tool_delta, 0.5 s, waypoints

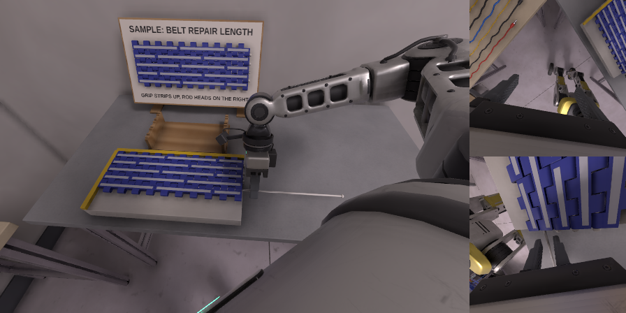R 49 440 246, -2 91 -42, 6 42 90, 22. L -376 113 -38, 0 100 0, 85 0 53, 110. Base. Head -32 51. Camera 483, 0 78 63, 100 0 0

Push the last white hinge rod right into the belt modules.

R380498502500500500500 L500501500 B500500500 E501500
